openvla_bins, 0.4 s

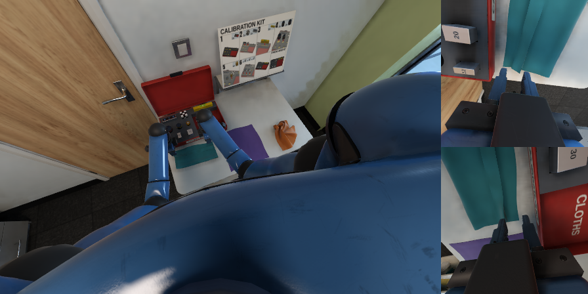R -74 -47 896, 0 40 92, -33 -87 38, 30. L -269 22 863, 0 41 91, 33 86 -38, 30. Base. Head -22 66. Camera 864, 0 -41 -91

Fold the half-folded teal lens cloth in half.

128 129 127 128 132 136 136 130 129 128 128 125 121 135 128 128 128 128 128
